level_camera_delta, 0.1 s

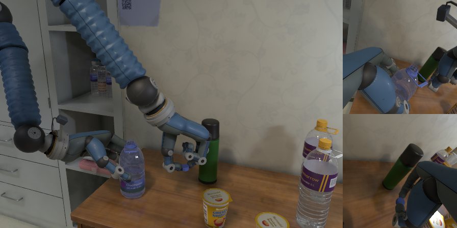R 47 485 858, 1 100 -1, 92 -1 40, 8, tips 29 50 176, 32 97 178, 11 72 102, -19 68 90. L -128 488 869, 80 57 -19, -23 0 -97, 72, tips 27 -25 198, 37 -123 200, 7 -124 200, -22 -118 194. Camera 583, 0 33 94, 100 -1 0

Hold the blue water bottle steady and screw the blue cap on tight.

R486486501500474501492t501505498i501495498m500500500r500500500 L500500500500500500486t500490499i500504499m500504500r500500500
